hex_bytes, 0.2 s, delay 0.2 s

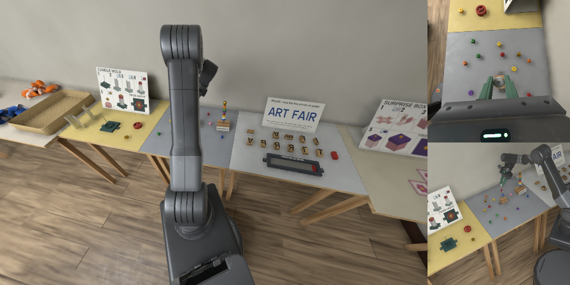R -132 523 761, -49 87 8, 17 0 99, 24. Base. Camera 733, 0 77 63, 100 0 0

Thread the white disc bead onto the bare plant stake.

73F804952800800800FFF800800800
